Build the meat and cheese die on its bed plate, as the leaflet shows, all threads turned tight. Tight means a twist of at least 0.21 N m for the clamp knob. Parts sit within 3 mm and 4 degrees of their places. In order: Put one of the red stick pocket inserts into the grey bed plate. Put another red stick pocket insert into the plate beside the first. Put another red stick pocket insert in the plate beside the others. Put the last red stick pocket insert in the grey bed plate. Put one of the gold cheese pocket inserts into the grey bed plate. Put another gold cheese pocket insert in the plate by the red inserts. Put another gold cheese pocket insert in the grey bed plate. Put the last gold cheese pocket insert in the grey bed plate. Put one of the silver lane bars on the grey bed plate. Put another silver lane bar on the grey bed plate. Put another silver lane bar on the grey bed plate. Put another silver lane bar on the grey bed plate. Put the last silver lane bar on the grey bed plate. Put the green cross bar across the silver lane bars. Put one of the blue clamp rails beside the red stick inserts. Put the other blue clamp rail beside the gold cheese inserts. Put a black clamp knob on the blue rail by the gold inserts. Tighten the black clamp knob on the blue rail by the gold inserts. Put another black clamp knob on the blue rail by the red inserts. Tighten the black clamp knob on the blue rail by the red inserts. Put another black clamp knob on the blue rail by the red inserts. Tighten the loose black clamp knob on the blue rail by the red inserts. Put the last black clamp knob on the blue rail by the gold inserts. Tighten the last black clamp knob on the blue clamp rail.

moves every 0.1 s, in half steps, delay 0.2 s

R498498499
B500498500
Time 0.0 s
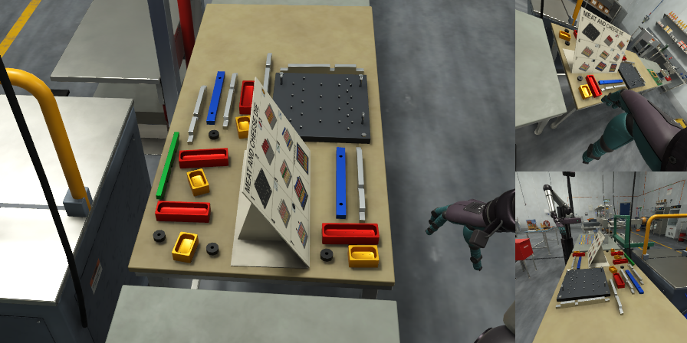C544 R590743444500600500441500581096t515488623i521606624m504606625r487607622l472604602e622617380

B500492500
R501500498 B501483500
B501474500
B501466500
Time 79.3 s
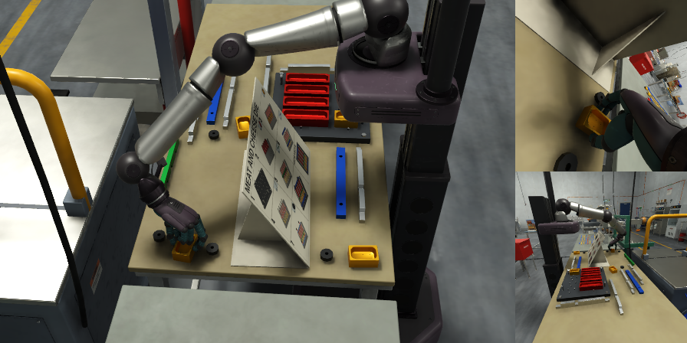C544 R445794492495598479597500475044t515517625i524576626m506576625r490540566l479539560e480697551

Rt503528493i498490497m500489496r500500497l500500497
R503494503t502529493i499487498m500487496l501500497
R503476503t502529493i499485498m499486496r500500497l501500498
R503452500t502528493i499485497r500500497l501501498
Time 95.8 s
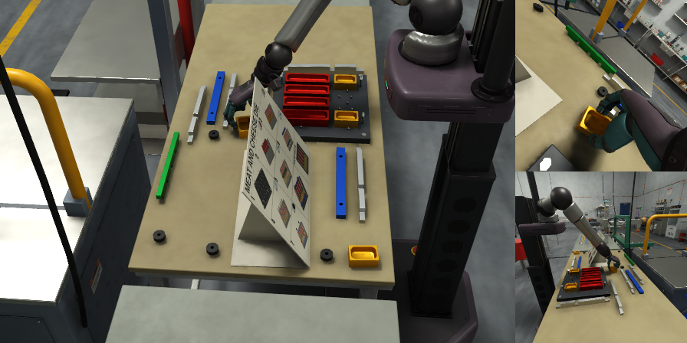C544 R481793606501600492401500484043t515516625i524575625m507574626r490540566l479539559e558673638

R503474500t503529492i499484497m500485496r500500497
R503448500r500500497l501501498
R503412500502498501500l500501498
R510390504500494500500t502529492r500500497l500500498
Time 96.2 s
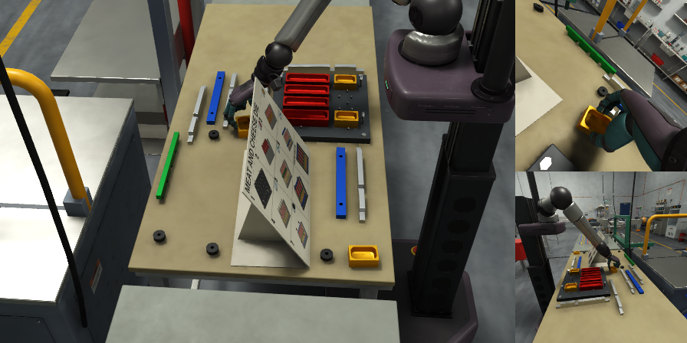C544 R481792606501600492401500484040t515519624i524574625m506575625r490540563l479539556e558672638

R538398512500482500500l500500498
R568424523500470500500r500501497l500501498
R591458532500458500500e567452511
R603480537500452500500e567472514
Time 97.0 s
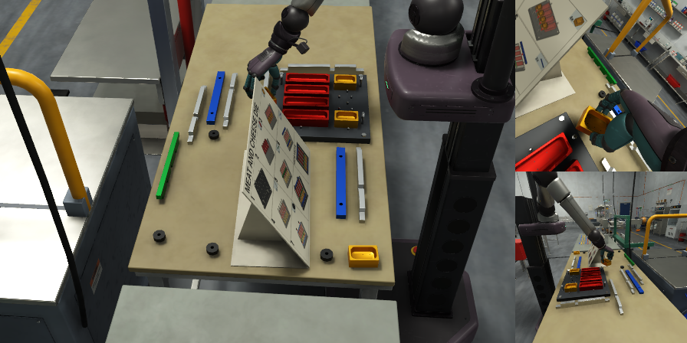C544 R499772612503600493410500456040t515519624i524574626m507574625r490541557l479541552e572649639

R607500536498450499500
R607498536498450499500
R606498537501450498500
R603498537501450498500
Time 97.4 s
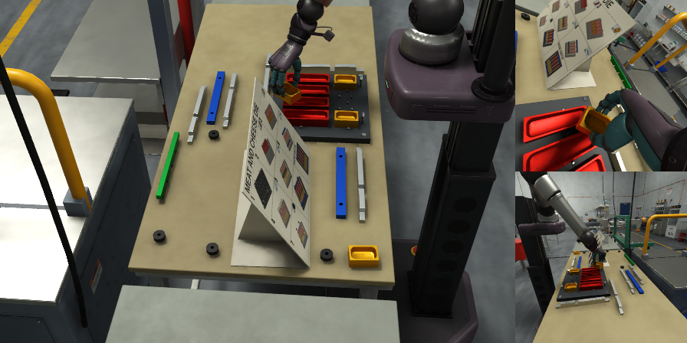C544 R516772619505600494427499432040t515519624i524574626m507574625r490542556l478542551e581648641

R604498536501450498500
R606500537500450500500
R604498536500452500500
R604500536500452500500
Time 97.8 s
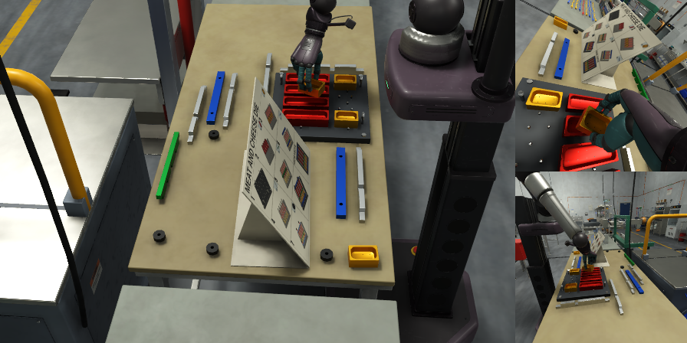C544 R534772626506600496450500413040t515519624i524574626m507574625r490542556l478542551e588647641

R596508534501456498500
R584518529501460498500
R561536519500472497500
R538550512498482499500
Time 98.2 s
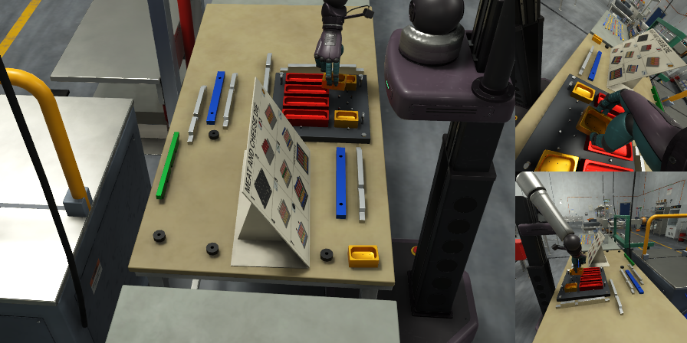C544 R552772633507600498476500403040t515519624i524574626m507574625r490542556l478542551e594647641

R517556505
R506550500500496500500
R503532497
R500514497
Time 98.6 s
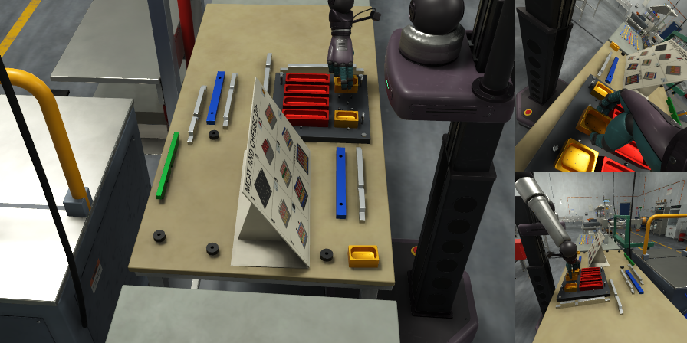C544 R560780636507600498490499401040t515519624i524574626m507574625r490542556l478542551e594653643

hold
hold
hold
R500500497
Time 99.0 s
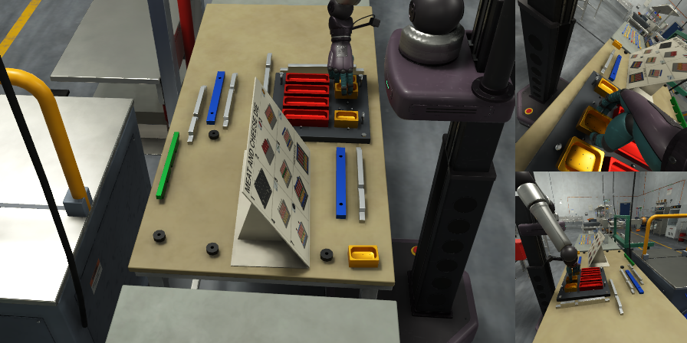C544 R560784636508600499490500400040t515519624i524574626m507574625r490542556l478542551e593657644

R498504499500502500500t504529492m499485495r500502500
R498508499
R498510499
R498510499500502500500
R498508499
R500510497
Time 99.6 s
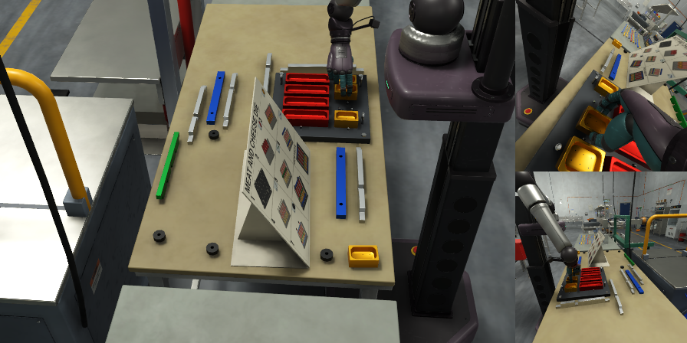C544 R560786636508600498489499401040t516519624i524574626m507574625r490543556l478542551e593658645

R501510498
R501508498
hold
hold
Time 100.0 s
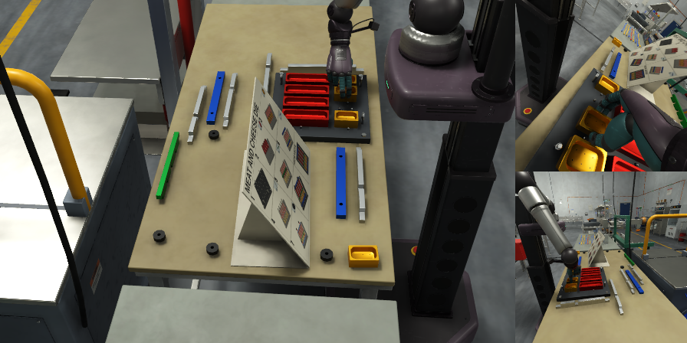C544 R560788636508600498489499401040t516519624i524574626m507574625r490543556l478542551e593660645

R501498498
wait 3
Rt502525494i498487497m499488496
Rt501511498i499495499m500495498
Rt500499500i500501500m500501500
Rt500497500i501503500m500503500
Rt500496500i500503500m500503500
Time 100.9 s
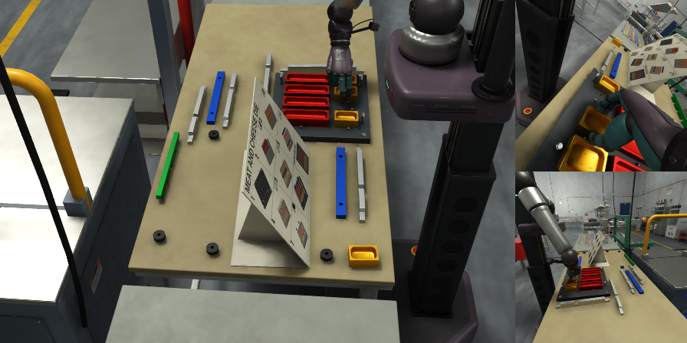C544 R560788636508600498489499401041t516518624i524575626m506575625r490543556l478542551e593660645

Ri500502500
hold
R500490497
R500478497t500497500
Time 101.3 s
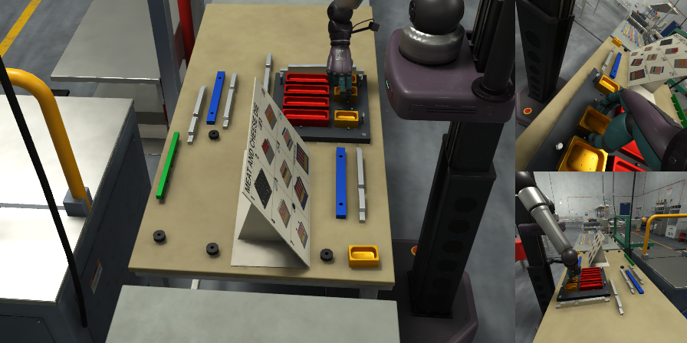C544 R560788636508600498489499401046t516516624i524578626m506578625r490543556l478542551e593660645

R500460497
R503448497
R501448498t500501500r500500503l500499501
R503456497r500498506l501498505
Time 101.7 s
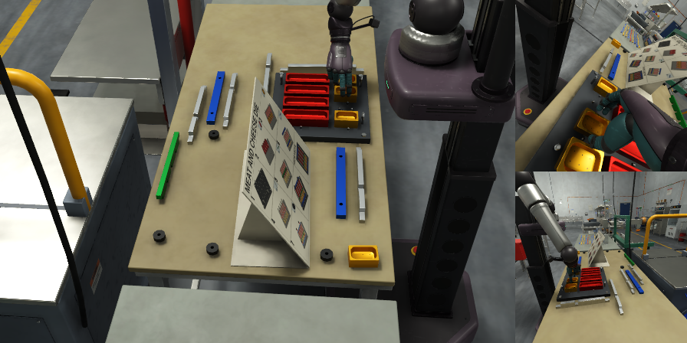C544 R559784636508600498489499401049t516514624i524578626m507578625r490543556l478542551e593657645

R500472497t499502500r500497507l500498504
Rt499502500i500499500m500499500r500499504l501499506
Rr500500502l500499504
Rr500500502l500499504
